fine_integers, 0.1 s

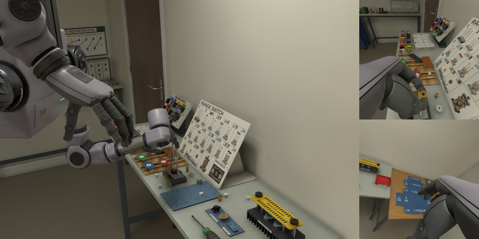R 325 -311 514, 0 0 -100, 100 0 0, 96, tips 15 -12 123, 26 105 124, 5 106 125, -16 106 122, -40 102 103. L 366 412 178, 48 31 -82, 65 -76 9, 2, tips 14 -33 124, 21 -56 126, 5 -44 67, -12 -41 59, -27 -39 53. Base. Camera 554 -887 752, -12 94 -33, 99 11 -4
32543,-31054,51440,22212,22214,-3,9600,1501,-1204,12307,2592,10541,12444,500,10632,12533,-1610,10617,12175,-3972,10201,10319,36585,41157,17786,-26931,-10353,-8836,166,1437,-3329,12374,2123,-5624,12575,500,-4366,6687,-1157,-4125,5862,-2739,-3869,5329,0,0,0

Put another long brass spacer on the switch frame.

32535,-31037,51432,22214,22218,-4,9600,1499,-1202,12307,2592,10540,12445,500,10631,12533,-1610,10615,12175,-3972,10200,10320,36234,41961,17035,-27024,-10441,-8815,0,1537,-3933,12239,2028,-5011,12365,500,-4365,6756,-1155,-4127,5854,-2738,-3872,5322,3,5,1
